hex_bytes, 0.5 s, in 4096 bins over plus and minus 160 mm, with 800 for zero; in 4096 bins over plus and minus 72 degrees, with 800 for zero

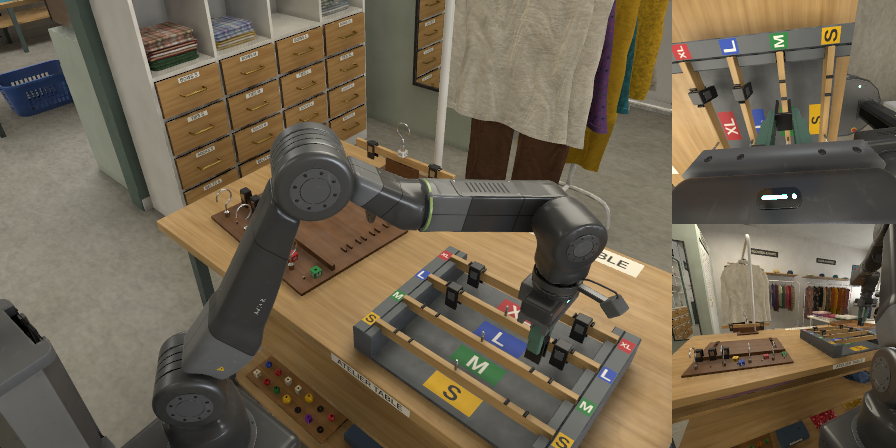R 301 678 574, 0 100 1, -70 0 -71, 21. Base. Camera 834, -3 59 80, 100 5 0

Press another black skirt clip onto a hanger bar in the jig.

8E580A90E7F48017F0FF4800800800
